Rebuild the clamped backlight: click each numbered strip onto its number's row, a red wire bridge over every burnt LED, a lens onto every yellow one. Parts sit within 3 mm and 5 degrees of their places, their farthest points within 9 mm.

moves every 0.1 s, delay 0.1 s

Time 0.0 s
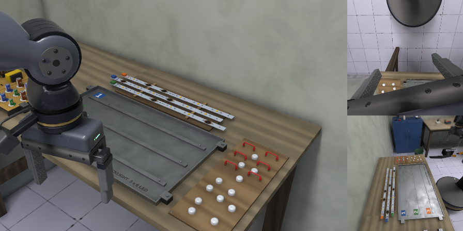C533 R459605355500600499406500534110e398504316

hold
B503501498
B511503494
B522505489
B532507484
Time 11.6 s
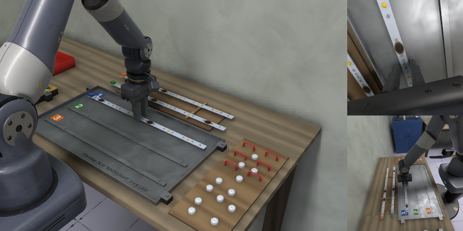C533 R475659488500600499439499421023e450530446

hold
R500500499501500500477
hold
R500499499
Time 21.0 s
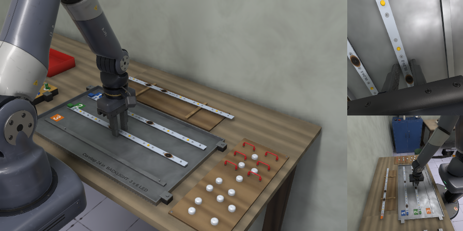C533 R461660471500600500439500421026e444524441

R500498500
R500495500
R500492499
R500494499
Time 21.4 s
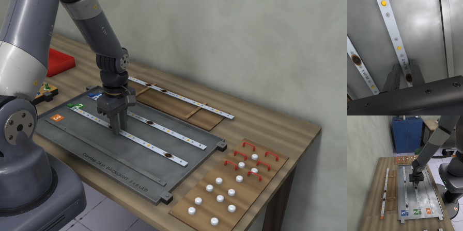C533 R461659471500600500439500421023e444523441

hold
hold
R500499499501500500477
hold
hold
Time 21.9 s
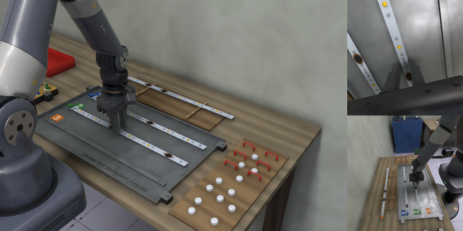C533 R461658471500600500439500421022e443522439

hold
hold
hold
R500501500
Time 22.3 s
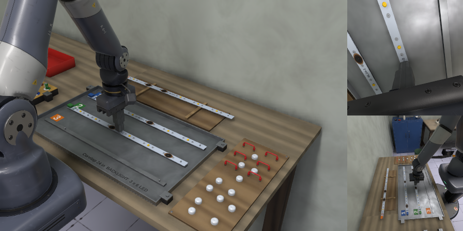C533 R461658471500600501439501421000e443522439

R500503500
R500506499
R500508499
R500509499
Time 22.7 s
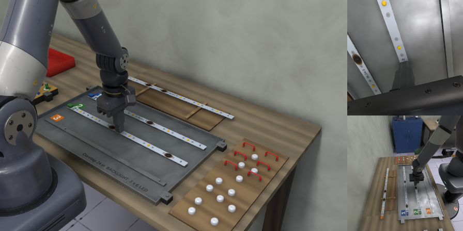C533 R461659471500600501439501421000e444523440

R500510499
R500511499
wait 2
R500507499
R501502499
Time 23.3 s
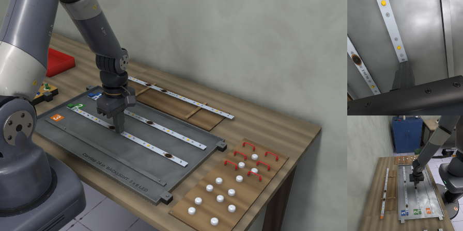C533 R461660471501600501439501421000e444523441

R502491502
R506481507500500500528
R515480520
R523487532
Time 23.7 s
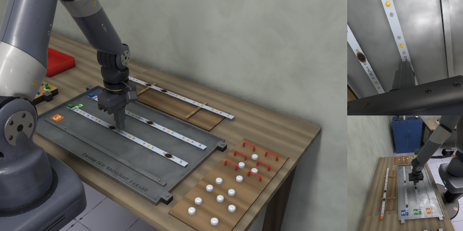C533 R462656472500600500439501421001e443521438

R527494538
R529498540
R529499540500500500500
R529499539
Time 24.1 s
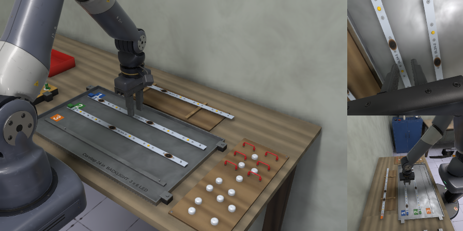C533 R473652488500600500439500421028e447526443

R528500539
R528500539
R528499540
R527499538
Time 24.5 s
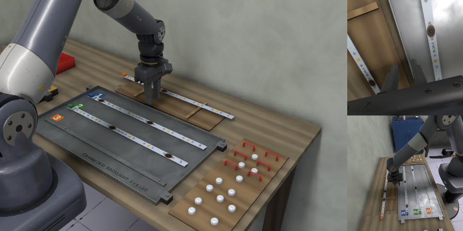C533 R484653503500600500439500421028e453537451

R525500534
R522500529501499500500
R515501521
R509502513
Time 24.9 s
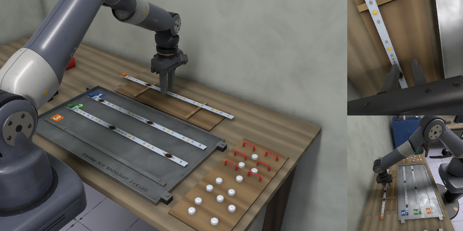C533 R497653521500600499439500421028e458550459

R504501506
hold
hold
hold
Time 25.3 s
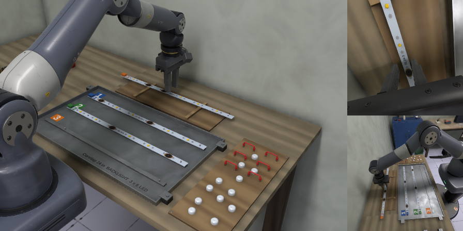C533 R499654524500600500439500420028e460554461

R501504499
R501509498500501500500
R500512498
R500511499
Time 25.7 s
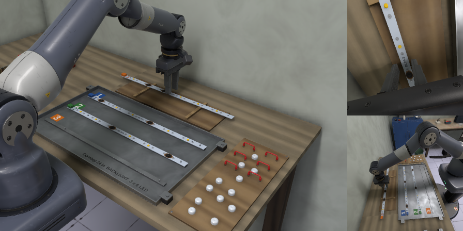C533 R499656524500600500439500421028e460555461

R500508499
R500503499
R500501499
R500500499500500500472
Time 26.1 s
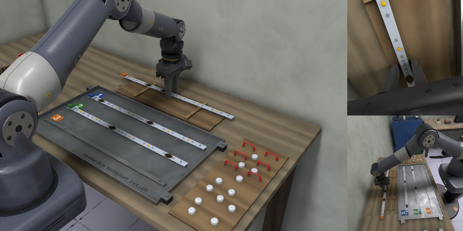C533 R499659524500600500439500421028e461557462

hold
hold
hold
R500498499
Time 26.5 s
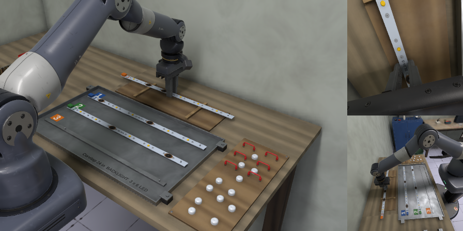C533 R499660524500600500439500421016e461557462

R499495499
R499490498
R494484492
R489481484
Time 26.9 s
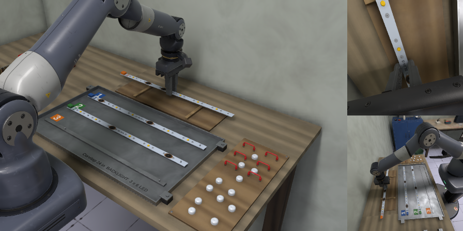C533 R499658524500600500439500421016e460556461

R481486472
R474493463
R471497459
R471498460
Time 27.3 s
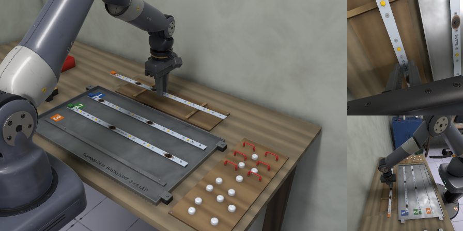C533 R490652511500600500439500421016e456542455

R471499459
R471500459
R470500459
R471499460
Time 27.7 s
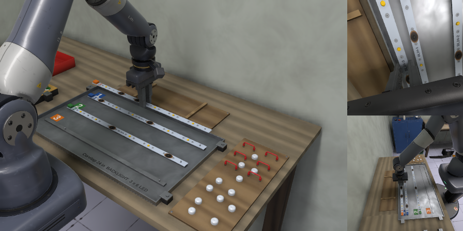C533 R477652494500600500439500421016e449530447

R472499459
R471500459
R471500460
R471499459
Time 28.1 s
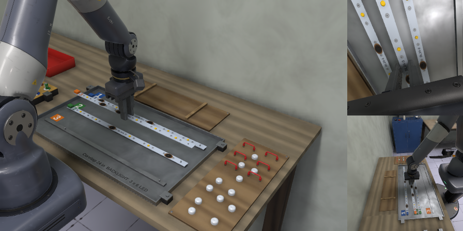C533 R464652477500600500439500421016e443521439

R472499459
R472501460
R475505464
R479508471
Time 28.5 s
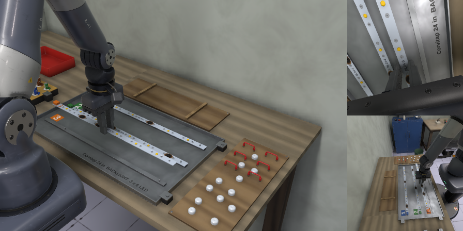C533 R452652460500600500439500421016e438515431

R487510482
R494511491
hold
R500502499
